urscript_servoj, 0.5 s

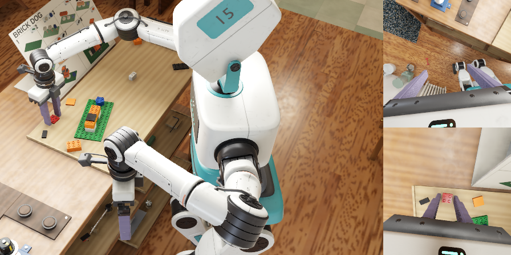R joints 94 29 -114 54 106 -75 57, 606 -279 23, 0 0 -100, -56 -83 0, 42. L joints -14 127 36 119 -51 87 -135, 337 283 269, 0 0 -100, 0 -100 0, 128. Torso joints 322. Base. Camera 300 973 1338, -10 -67 -74, -99 8 7
servoj([1.6355, 0.4990, -1.9814, 0.9426, 1.8528, -1.3033, 0.9863]) # right
rq_move(171) # right
servoj([-0.2403, 2.2112, 0.6270, 2.0857, -0.8814, 1.5146, -2.3646]) # left
rq_move(0) # left
set_torso([0.322])
set_base([0.000, 0.000, 0.0000])

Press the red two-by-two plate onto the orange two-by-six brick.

servoj([1.6452, 0.4915, -2.0145, 0.9415, 1.8798, -1.2873, 0.9829]) # right
rq_move(255) # right
servoj([-0.2427, 2.2103, 0.6249, 2.0895, -0.8848, 1.5099, -2.3629]) # left
set_torso([0.323])
